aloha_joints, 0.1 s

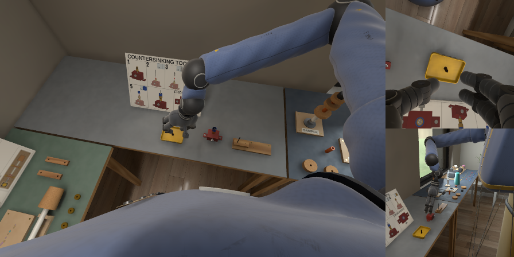R joints 78 27 -107 129 -64 -35 94, 506 36 181, 17 26 -95, -2 97 26, 30, tips 0 -27 177, 15 25 178, -15 26 178. Torso joints 920. Camera 120 -10 915, 46 -3 -89, -7 -100 0
[1.360, 0.468, -1.867, 2.250, -1.116, -0.608, 1.646, 0.20, 0.000, -0.027, 0.177, 0.015, 0.025, 0.178, -0.015, 0.026, 0.178, 0.920]

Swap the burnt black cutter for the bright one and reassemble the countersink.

[1.366, 0.465, -1.865, 2.257, -1.129, -0.599, 1.662, 0.20, 0.000, -0.028, 0.177, 0.015, 0.025, 0.178, -0.015, 0.026, 0.178, 0.920]
